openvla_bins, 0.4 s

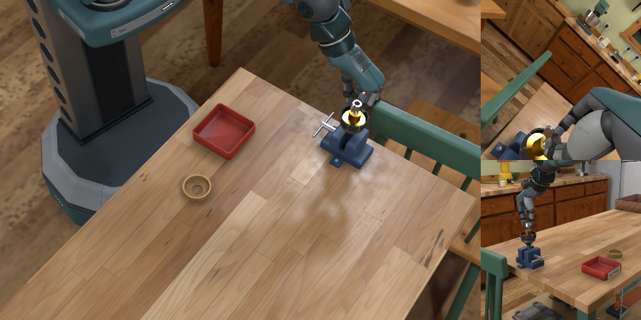R 226 -109 1300, -2 56 83, 77 53 -34, 5, tips 15 32 124, 16 60 125, 7 44 65. Camera 1165, 2 -56 -83

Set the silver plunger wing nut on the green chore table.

84 146 107 128 138 143 0 128 128 128 128 128 128 128 129 126
